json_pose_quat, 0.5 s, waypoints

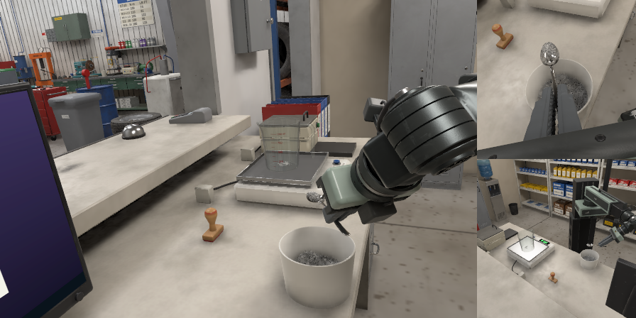R 633 -111 184, -11 -73 -67, -99 15 0, 6. Camera 939 319 450, -32 -90 -30, -93 36 -9
{"arm": {"position": [0.633, -0.111, 0.184], "rotation": [0.307, 0.596, -0.693, 0.263], "gripper": 0.006}}

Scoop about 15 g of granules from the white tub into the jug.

{"arm": {"position": [0.633, -0.110, 0.241], "rotation": [0.313, 0.594, -0.691, 0.268], "gripper": 0.000}}
